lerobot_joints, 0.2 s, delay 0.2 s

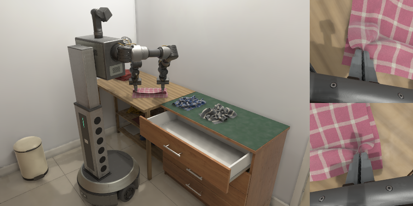R joints 86 21 -122 85 -39 -8 -68, 597 -146 850, 23 21 -95, 66 -75 0, 2. L joints 88 -12 -127 99 -71 -16 64, 431 42 847, 23 21 -95, 67 -75 0, 2. Torso joints 806. Base. Camera -1018 -1521 1670, 67 61 -41, 67 -74 -2
{"right_j1.pos": 86.3, "right_j2.pos": 21.0, "right_j3.pos": -122.3, "right_j4.pos": 84.9, "right_j5.pos": -39.5, "right_j6.pos": -7.6, "right_j7.pos": -67.8, "right_grip.pos": 2, "left_j1.pos": 87.6, "left_j2.pos": -12.1, "left_j3.pos": -126.9, "left_j4.pos": 98.6, "left_j5.pos": -70.6, "left_j6.pos": -15.7, "left_j7.pos": 64.0, "left_grip.pos": 2, "t1.pos": 806.5, "forward.pos": 0.0, "left.pos": 0.0, "turn_left.pos": 0.0}

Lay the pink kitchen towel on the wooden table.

{"right_j1.pos": 83.3, "right_j2.pos": 21.7, "right_j3.pos": -125.2, "right_j4.pos": 84.6, "right_j5.pos": -35.0, "right_j6.pos": -9.5, "right_j7.pos": -69.3, "right_grip.pos": 0, "left_j1.pos": 83.3, "left_j2.pos": -14.8, "left_j3.pos": -129.5, "left_j4.pos": 94.5, "left_j5.pos": -69.3, "left_j6.pos": -17.7, "left_j7.pos": 64.1, "left_grip.pos": 0, "t1.pos": 806.2, "forward.pos": 0.0, "left.pos": 0.0, "turn_left.pos": 0.0}
